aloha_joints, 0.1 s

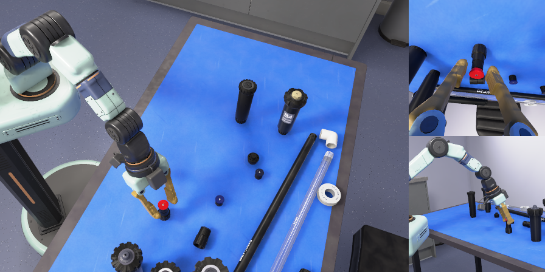R joints 65 43 88 -4 25 9, 238 -394 62, 14 -38 -91, 94 35 0, 34. Torso joints 623. Camera 149 -726 828, 27 50 -82, 91 -42 5
[1.129, 0.745, 1.544, -0.078, 0.434, 0.153, 0.34, 0.623]

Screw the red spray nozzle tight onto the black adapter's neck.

[1.146, 0.750, 1.537, 0.005, 0.437, -0.002, 0.00, 0.623]
